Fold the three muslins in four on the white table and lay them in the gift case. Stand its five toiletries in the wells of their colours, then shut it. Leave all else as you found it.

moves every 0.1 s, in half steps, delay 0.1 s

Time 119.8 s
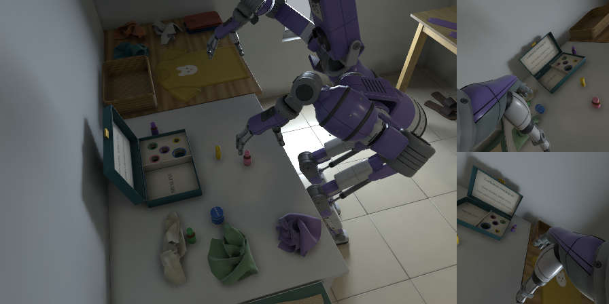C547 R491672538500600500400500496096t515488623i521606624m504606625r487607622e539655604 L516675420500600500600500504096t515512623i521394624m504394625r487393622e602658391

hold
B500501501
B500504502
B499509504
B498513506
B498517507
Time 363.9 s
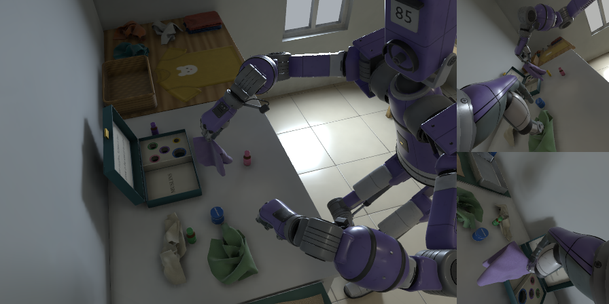C547 R478686440472593522424493436000t515539623i516554624m507545564r490543556e536670510 L520694364485597521555526421029t515484625i515423625m506456575r490460566e606681326

R456498512498530503500t501507498i501493498m500500499
R456498512498530503500t501509497i501491497
R454500513497532505500t501511496i502489496
R454500513497530505500t501510497i501491497
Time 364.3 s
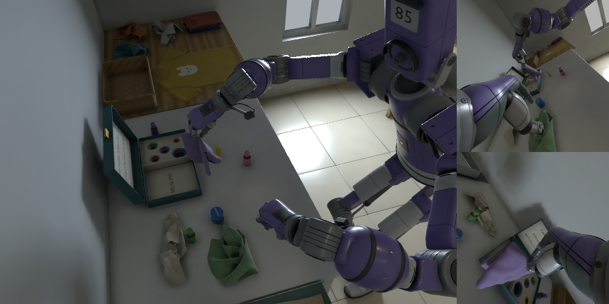C547 R468686443476593526411489456000t515539624i516554625m507545563r490543556e535669504 L520694364485597521555526421029t515484625i515423625m506456575r490460566e606681326

R456498512497528505500t501512496i502489496
R472500506500518504500t501514495i502488495
R492500502t502516494i503486494
Rt501514495i502487495
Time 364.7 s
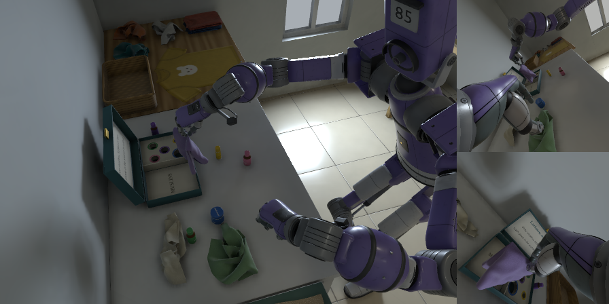C547 R460686445479593529404486474000t515539624i516554625m507545563r490543556e533668497 L520694364485597521555526421029t515484625i515423625m506456575r490460566e606681326

R500500500500500500500t501509497i501492497
Rt500507498i500494498
Rt501507498
hold
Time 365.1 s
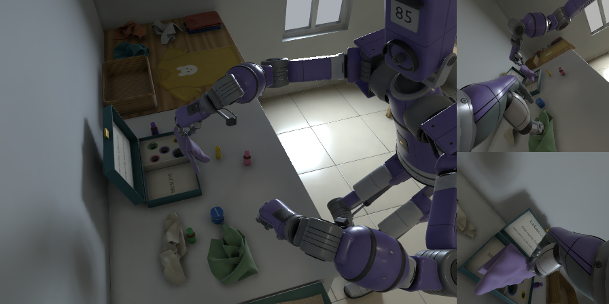C547 R460686446479593529404486475000t515539624i516554625m507545563r490543556e533668497 L520694365485597521555526421029t515484625i515423625m506456575r490460566e606681326

hold
Rm500500501
hold
hold
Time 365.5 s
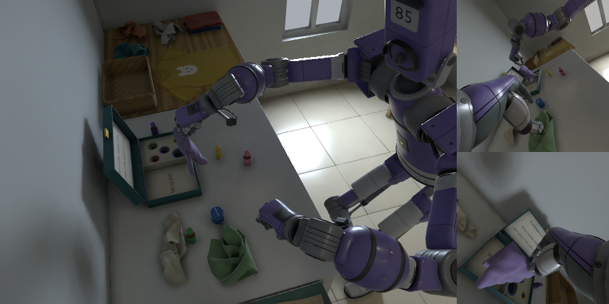C547 R460686445479593529404486475000t515539624i516554625m507545563r490543556e533668497 L520694365485597521555526421029t515484625i515423625m506456575r490460566e606681326

B502500500
B511500500
B526500500
R494504498 B540500500
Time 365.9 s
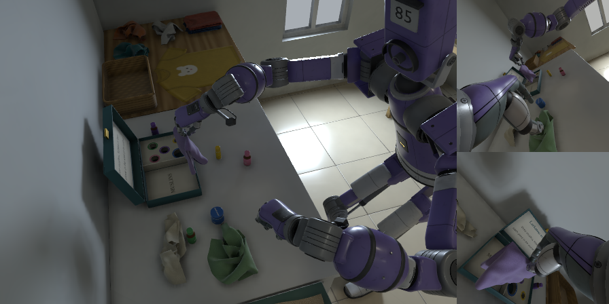C547 R459686445478593529404486475000t515539624i516554625m507545564r490543556e531668497 L519693364484596521555526421029t515484625i515423625m506456575r490460566e604681325

B545500500
L496504500 B541500500
B528500500
hold
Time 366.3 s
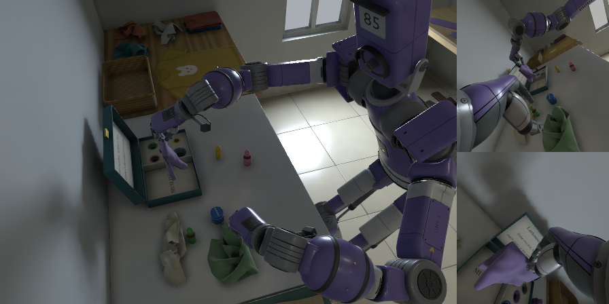C547 R440687440479593529404486475000t515539624i516554625m507545564r490543556e514668492 L501694359485597521555526421029t515484625i515423625m506456575r490460566e587681321

hold
hold
hold
hold
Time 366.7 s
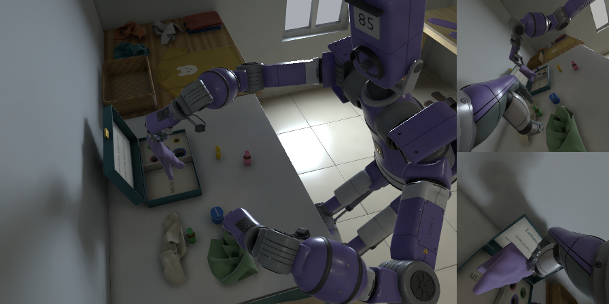C547 R439686440478593529404486475000t515539624i516554625m507545564r490543556e512668492 L499693359485596521555526421029t515484625i515423625m506456575r490460566e584681320

hold
hold
hold
hold
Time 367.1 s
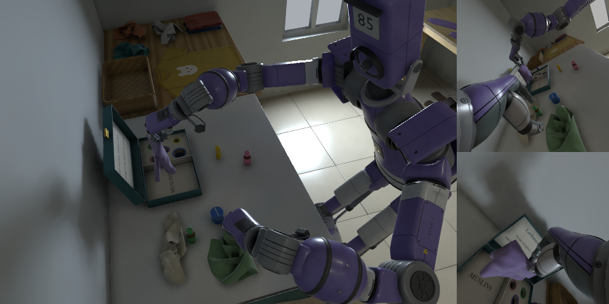C547 R439686440479593529404486475000t515539624i516554625m507545564r490543556e512668492 L499694359485597521555526421029t515484625i515423625m506456575r490460566e584681320

hold
hold
hold
hold
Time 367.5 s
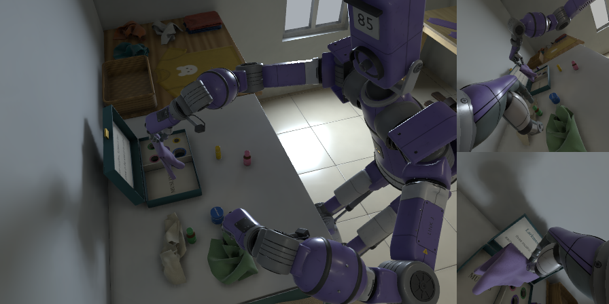C547 R438686440479593529404486475000t515539624i516554625m507545564r490543556e512668492 L499694359485597521555526421029t515484625i515423625m506456575r490460566e584681320

hold
hold
hold
hold
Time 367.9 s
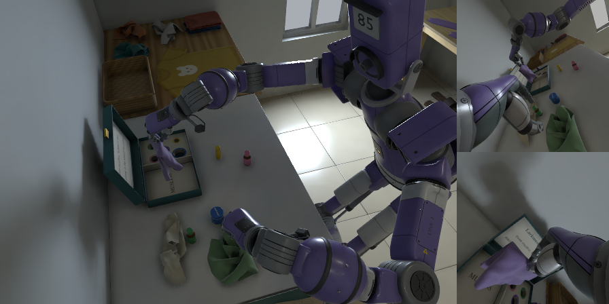C547 R438686440479593529404486475000t515539624i516554625m507545564r490543556e512668492 L499694359485597521555526421029t515484625i515423625m506456575r490460566e584681320

hold
hold
hold
hold
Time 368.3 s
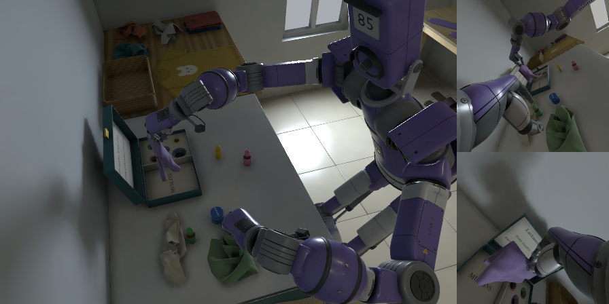C547 R438686440479593529404486475000t515539624i516554625m507545564r490543556e512668492 L499694359485597521555526421029t515484625i515423625m506456575r490460566e584681320

hold
hold
hold
hold
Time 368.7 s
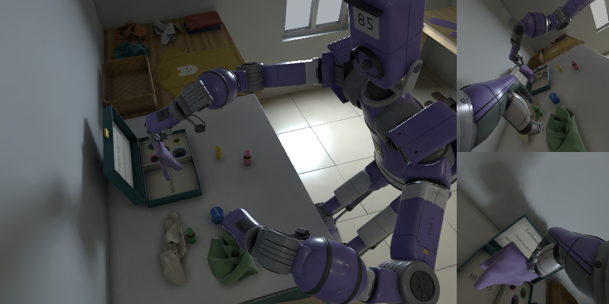C547 R438686440479593529404486475000t515539624i516554625m507545564r490543556e512668492 L499694359485597521555526421029t515484625i515423625m506456575r490460566e584681320

hold
hold
hold
hold
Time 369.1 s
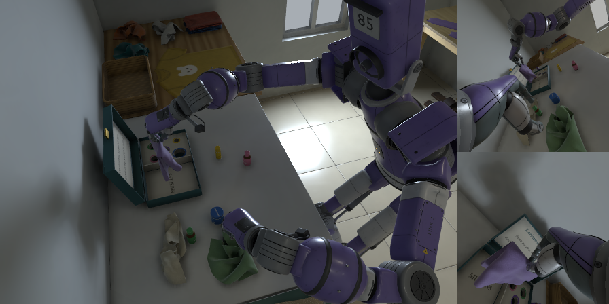C547 R438686440479593529404486475000t515539624i516554625m507545564r490543556e512668492 L499694359485597521555526421029t515484625i515423625m506456575r490460566e584681320

hold
hold
hold
hold
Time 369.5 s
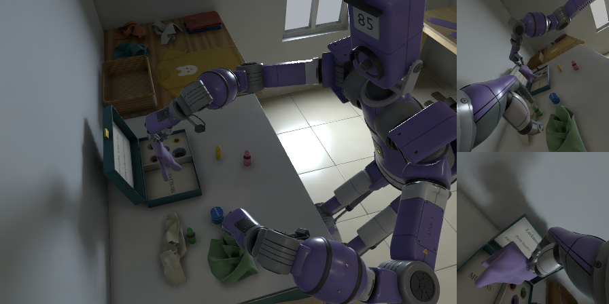C547 R438686440479593529404486475000t515539624i516554625m507545564r490543556e512668492 L499694359485597521555526421029t515484625i515423625m506456575r490460566e584681320

hold
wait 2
R521518511
R542536520
R542544520t501508497i501493497
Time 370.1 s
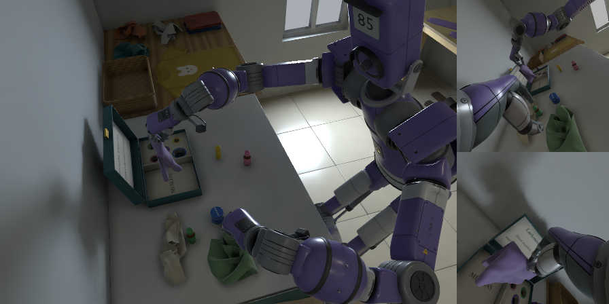C547 R440687440478593529404486474000t515539624i516554625m507545564r490543556e512669493 L499694359485596521555526421029t515484625i515423625m506456575r490460566e584681320

R533544514t501510497i501491497m500500499
R528548511501500498500t501508498i501493498
R522546507t501507498
R516546505
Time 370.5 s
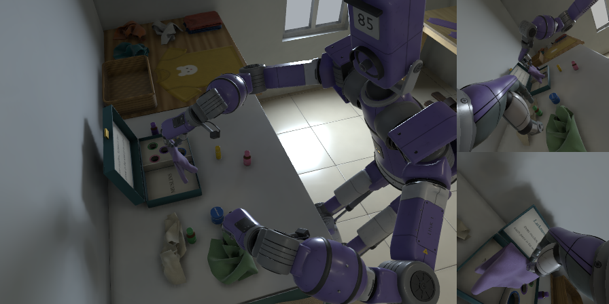C547 R448697444478593529404486474000t515539624i516554625m507545563r490543556e515676501 L499694359485596521555526421029t515484625i515423625m506456575r490460566e584681320

R512542503t501508497
R506538502499500502500m500500501
R497532498500500504500e506510506
R485526497500500504500
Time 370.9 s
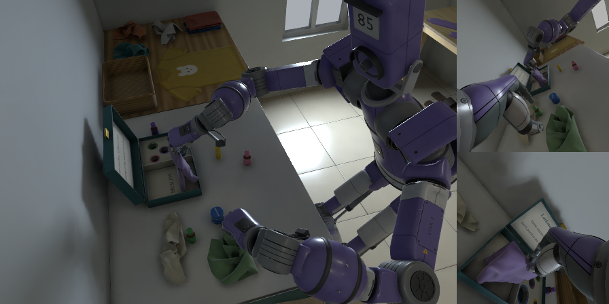C547 R451707445478593529404485474000t515539624i516554625m507545563r490543556e518681503 L499694359485597521555526421029t515484625i515423625m506456575r490460566e584681320

R477522495498500506500
R472522492497500508500
R472522492497500508500
R474524493497500508500
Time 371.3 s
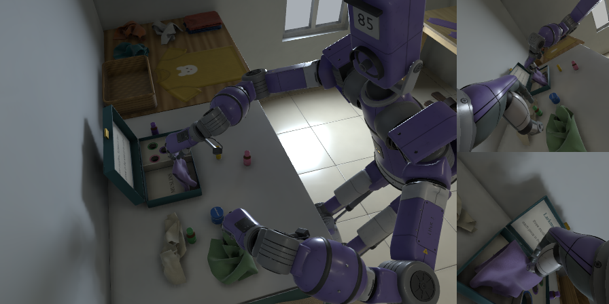C547 R446712444474592528405481475000t515539624i516554625m507545564r490543556e518683502 L499694359485597521555526421029t515484625i515423625m506456575r490460566e584681320

R476524494497500508500
R476526494498500511500
R474528493498498511500
R476526494497498508500
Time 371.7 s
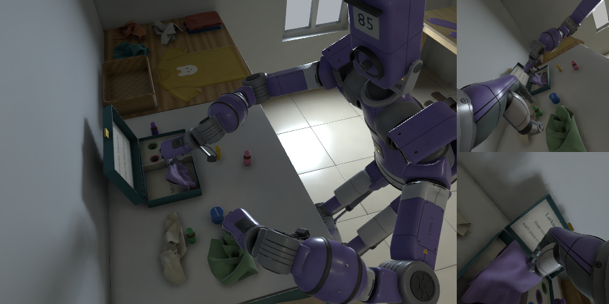C547 R440717442468591527407475475000t515539624i516554625m507545564r490543556e518686499 L499694359485597521555526421029t515484625i515423625m506456575r490460566e584681320

R477526495497500508500
R476530494497500508500
R476530494497500508500
R476530494499500509500t501509497i501492497
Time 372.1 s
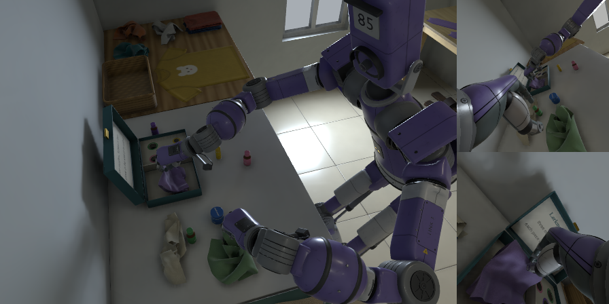C547 R435724440463589525408469475000t515539624i516554625m507545564r490543556e519689496 L499694359485597521555526421029t515484625i515423625m506456575r490460566e584681320

R478530493500500507500t501508498i501493498m500500499
R480528494498500506500t501510497i502491497
R482528495497500505500t501508498i501493498
R485526497498500506500e500504488
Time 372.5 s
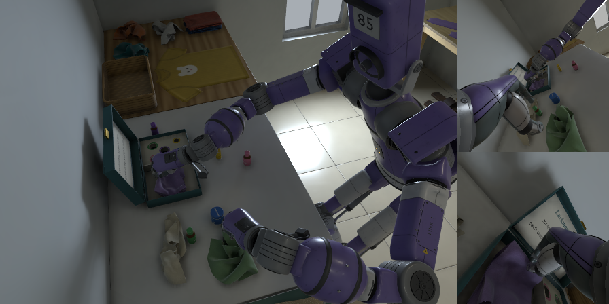C547 R429730439458588524410464476000t515539624i516554625m507545563r490543556e519691492 L499694359485597521555526421029t515484625i515423625m506456575r490460566e584681320

R488522497i501492497
R489520495500500504500t501509497m500500501
R491518496498500503500
R496512500
